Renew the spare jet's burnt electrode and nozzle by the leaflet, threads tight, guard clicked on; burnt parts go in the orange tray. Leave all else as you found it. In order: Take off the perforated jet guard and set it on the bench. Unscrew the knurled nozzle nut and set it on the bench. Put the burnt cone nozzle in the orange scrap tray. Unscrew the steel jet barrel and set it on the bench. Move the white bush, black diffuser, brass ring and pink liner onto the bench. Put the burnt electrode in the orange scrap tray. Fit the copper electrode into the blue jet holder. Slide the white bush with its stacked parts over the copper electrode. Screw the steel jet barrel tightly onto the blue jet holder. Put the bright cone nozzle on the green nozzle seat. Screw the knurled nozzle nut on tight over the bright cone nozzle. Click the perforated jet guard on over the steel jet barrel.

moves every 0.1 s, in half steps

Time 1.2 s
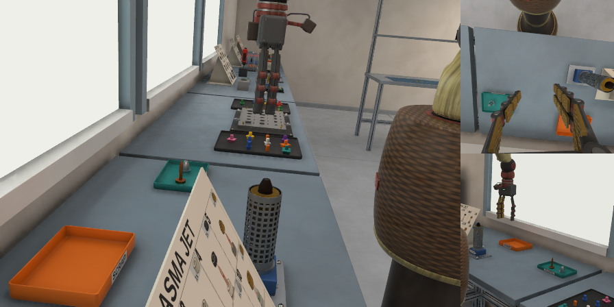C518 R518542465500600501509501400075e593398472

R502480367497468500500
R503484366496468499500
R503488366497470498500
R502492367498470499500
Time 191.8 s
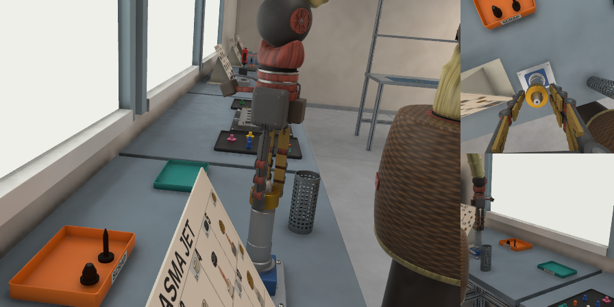C518 R518569407501600501537499593058e578420441

R502496501500386500500
R502496501500428500500
R503496502500472500500
hold
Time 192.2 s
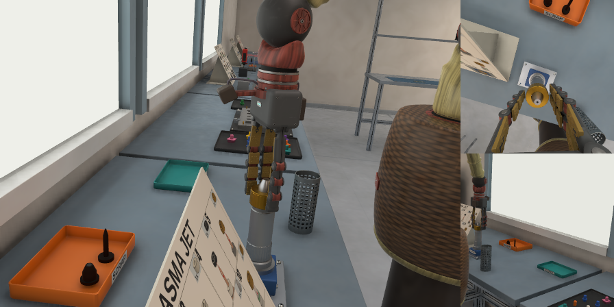C518 R518569407501600501471499596057e578420441

hold
R503498502500502500460
R502498501500502500460
R502496501500500500460
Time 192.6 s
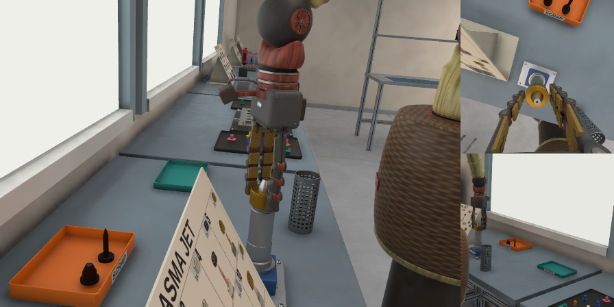C518 R518569407501600501472499596057e578420441

hold
R503496502499500502460
R503496502499500502490
R503496502500500500490
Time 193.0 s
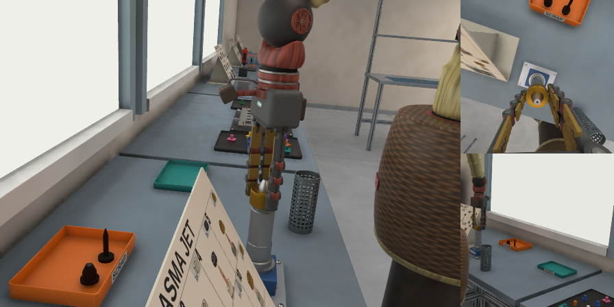C518 R518569407500600501472499596049e578420441

R503496502498500499490
R503496502498508499500
R503496502500550500500
R503496502500596500500
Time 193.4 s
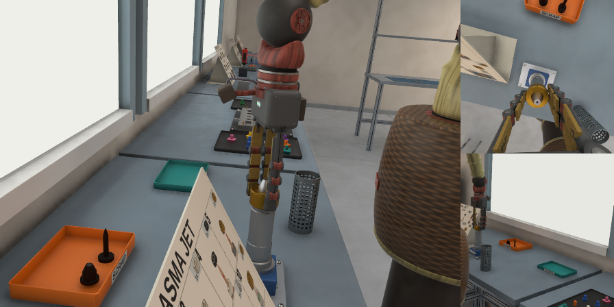C518 R518569407501600501486499599048e578420441

R503496502500618500500
R503496502500622500500
R503496502500622500500
R503496502500622500500
